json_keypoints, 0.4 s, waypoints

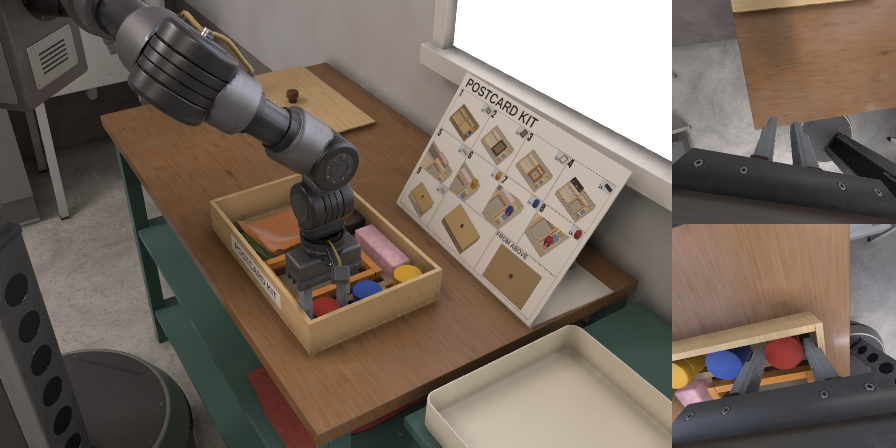R -68 -673 58, 0 -1 -100, -73 68 -1, 54. L 497 15 206, 11 -24 -97, -90 -43 0, 20. Base. Camera -880 -931 842, 78 23 -59, 28 -96 0
{"right": {"points": [-68.0, -671.6, 178.0, -41.2, -697.8, 58.2, -95.2, -647.8, 57.8]}, "left": {"points": [484.5, 43.7, 321.5, 479.2, 6.8, 205.7, 515.7, 24.1, 205.5]}, "base": [0.0, 0.0, 0.000]}

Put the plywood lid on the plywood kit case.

{"right": {"points": [-67.9, -671.9, 188.5, -37.6, -701.4, 68.7, -98.9, -644.7, 68.3]}, "left": {"points": [484.5, 43.5, 321.5, 479.2, 6.6, 205.7, 515.7, 23.9, 205.5]}}
